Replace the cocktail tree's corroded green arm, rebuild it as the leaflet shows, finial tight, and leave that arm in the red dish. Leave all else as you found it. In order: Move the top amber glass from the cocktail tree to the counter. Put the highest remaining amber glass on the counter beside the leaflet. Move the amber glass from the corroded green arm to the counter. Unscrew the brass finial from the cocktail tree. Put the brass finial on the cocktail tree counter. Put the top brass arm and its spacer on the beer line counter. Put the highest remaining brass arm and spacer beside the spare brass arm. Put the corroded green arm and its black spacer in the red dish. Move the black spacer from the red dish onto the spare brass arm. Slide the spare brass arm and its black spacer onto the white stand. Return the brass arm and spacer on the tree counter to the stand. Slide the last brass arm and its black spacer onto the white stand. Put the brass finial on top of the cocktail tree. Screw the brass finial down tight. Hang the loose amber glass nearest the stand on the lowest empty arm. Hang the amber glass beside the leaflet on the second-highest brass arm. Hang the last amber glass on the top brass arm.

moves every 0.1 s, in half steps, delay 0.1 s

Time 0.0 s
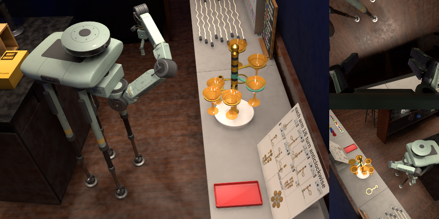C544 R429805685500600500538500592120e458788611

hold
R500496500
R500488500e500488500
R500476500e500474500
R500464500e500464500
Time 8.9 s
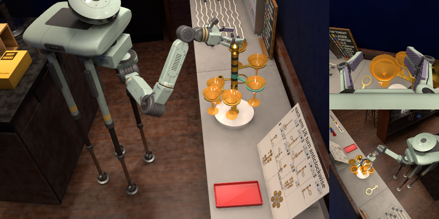C544 R545740594593531520521500402104e443791544

R510542503
R507534500
R503518500
hold
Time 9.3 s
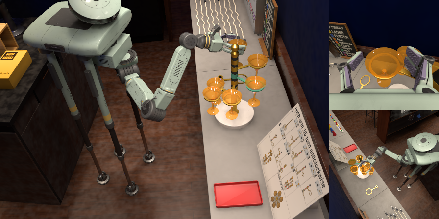C544 R547749595593531521521500402104e442796544

hold
R500500500498500501482
hold
hold
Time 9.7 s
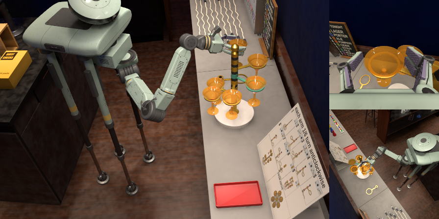C544 R547749595593531520522500402100e442796544

hold
hold
hold
R501500502
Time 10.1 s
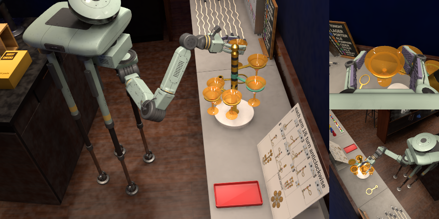C544 R547749595593531520522499402087e442796544

R501488502
R500474500
R499458498
R500446500
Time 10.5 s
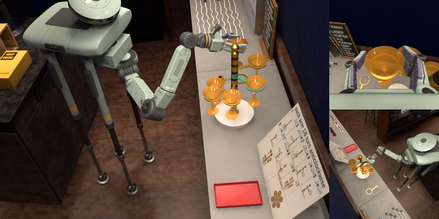C544 R547745595593531520522500402087e443792545

R500432500e518452514
R498424501
R498424501
R500432500
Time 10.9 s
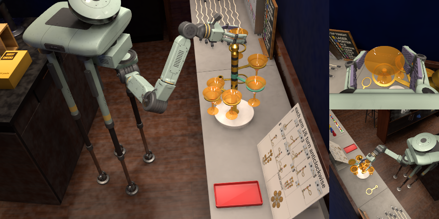C544 R547730595593532520522500402087e446780548

R500448500
R500466500
R500482500
hold
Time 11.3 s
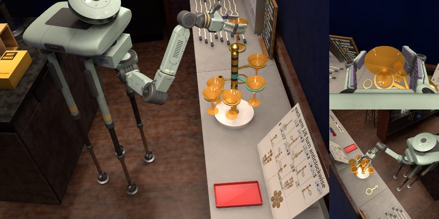C544 R547720595593532520522500402087e447773551

hold
hold
R500492517502502499500
R499484540
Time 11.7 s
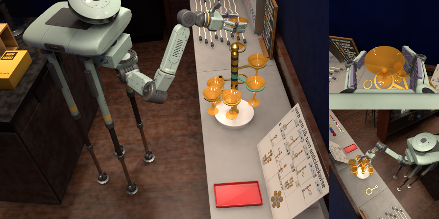C544 R547719596593531520521500402087e448773551

R501472569500504500500
R502464585500506500500e525446538
R503460596500506500500e530442548
R501462600500506500500e527438554
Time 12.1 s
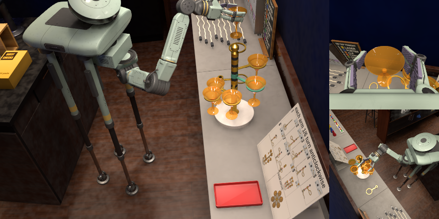C544 R548712614594531517518500402087e453762559

R504468601499506498500e533448560
R509478605499506498500e540456565
R520506599500508500500
R527532589500510500500
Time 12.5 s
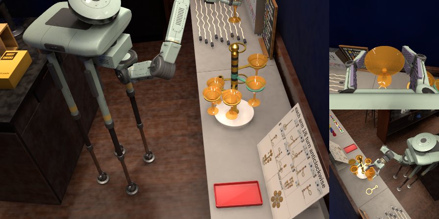C544 R551709639594531510511500401087e460752572

R535560566500510500500
R538580542500508500500
R541596519502506499500
R539600506502504499500
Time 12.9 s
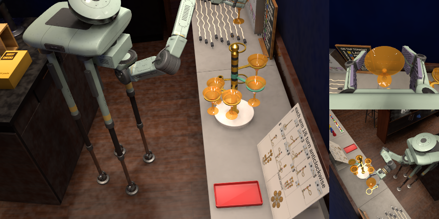C544 R559725647595531505505500400087e465754576

R538602497500506500500e521550485
R538600495498506501500
R537600493500504500500
R537600493500504500500
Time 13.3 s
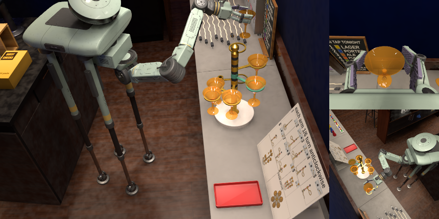C544 R567747646595530501501500400087e469765572

R537600493501506502500
R538602495501506502500
R537600493500506500500
R537602493498506501500
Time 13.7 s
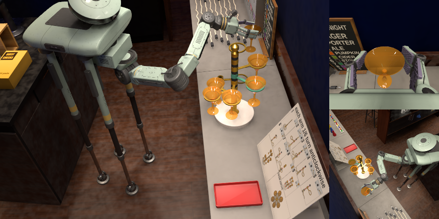C544 R576770644595531497496500400086e473776572

R536600496500504500500
R536600496500504500500
R533596494500506500500
R528590494e511546505
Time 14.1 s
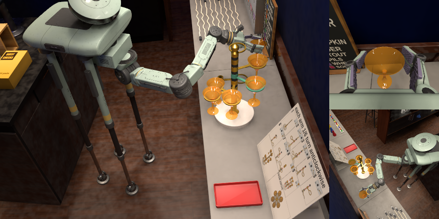C544 R584792643595531493492500400086e477788573

R515572497500502500500e505530504
R503552498
R499538498
R500524500
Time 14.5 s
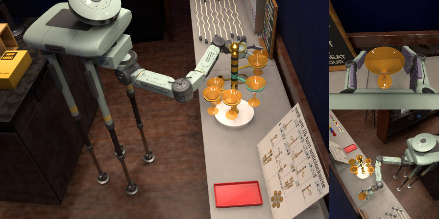C544 R586806643595531492492500400086e477795573

R498512501
hold
hold
hold
R500504500501500502517
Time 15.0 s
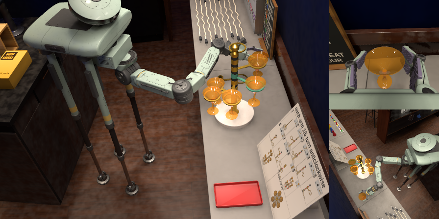C544 R585806643595530492492500400086e478796573

hold
hold
hold
hold
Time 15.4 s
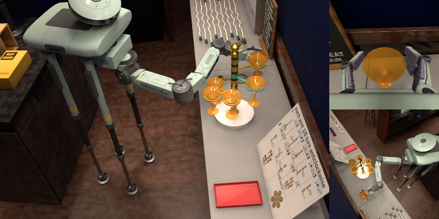C544 R585807643595531492492500400103e478796573

hold
R499490498
R494472499
R492450499
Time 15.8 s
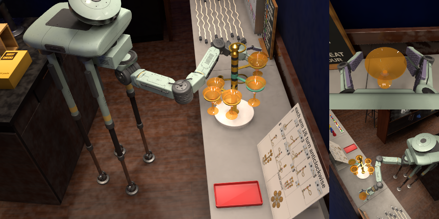C544 R585805643595531492491500400103e477794572

R486430495500502503500
R488418484501504504500
R494414465502506506500e486444495
R499414451501508509500
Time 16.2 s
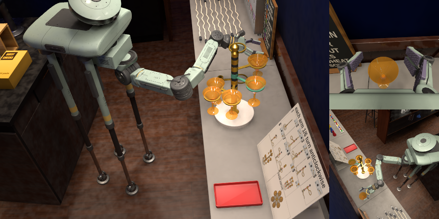C544 R583787639594534490489501401103e475784572

R501414447501508512500
R500412446504508512500
R501416447503510510500
R501416443503510510500
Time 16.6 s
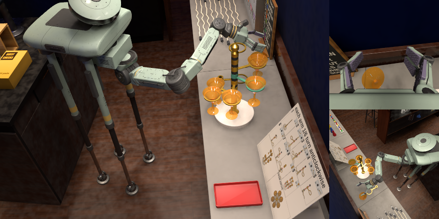C544 R583770628590541485483501401103e472773572

R495420442504510512500
R489424431504510512500
R484436427501510512500
R479446416501512512500
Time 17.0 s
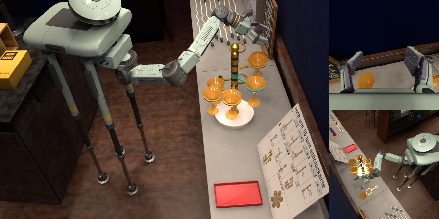C544 R581752612584551479475501403103e469764574

R471458412502512513500e482488489
R463474408504510512500e489506481
R460488408503510510500
R460496408503510510500
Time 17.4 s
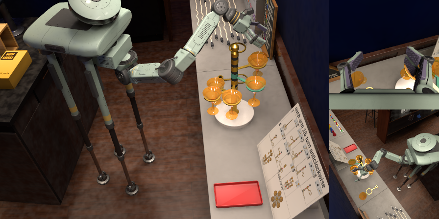C544 R573745592577559474467501405103e465763569

R459498416503510510500
R466500429501508509500
R476502450500506507500
R488502474
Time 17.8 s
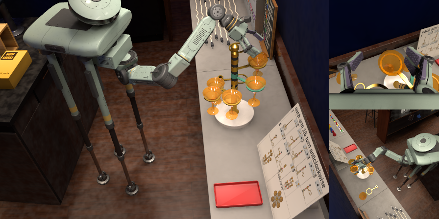C544 R566745578572563471463500407103e459762564

R495500489
hold
hold
hold
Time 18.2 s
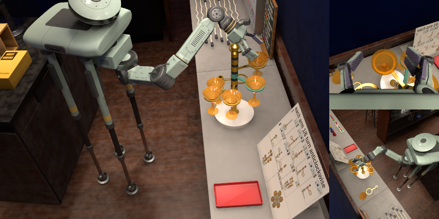C544 R565745576571564471462500408103e458762563

R503516500
R506534498
R506548495
R506554495
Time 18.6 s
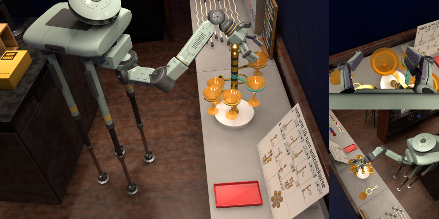C544 R566753575571564470462500408103e457766561

R506546495e502532486
R505534496
R502518499
R500504500
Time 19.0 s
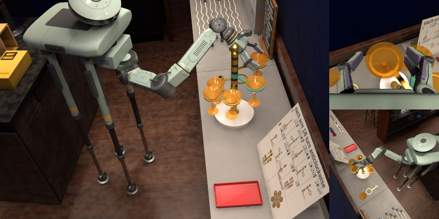C544 R567759575571564470462500408103e457771558

hold
hold
R500500500501500502482
hold
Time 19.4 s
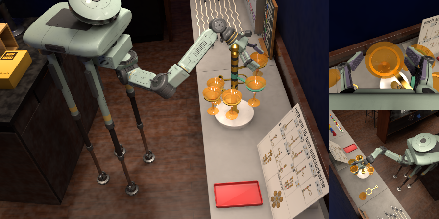C544 R567759575571565471462500408101e458771559

R500500500
hold
hold
hold
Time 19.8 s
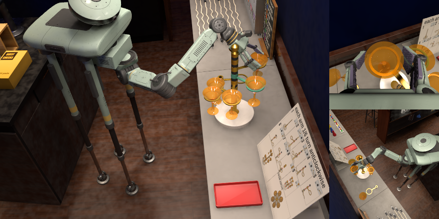C544 R567759575571565471462500408088e458771559

R500498500
R500486500
R500472500
R500458500
R500448500
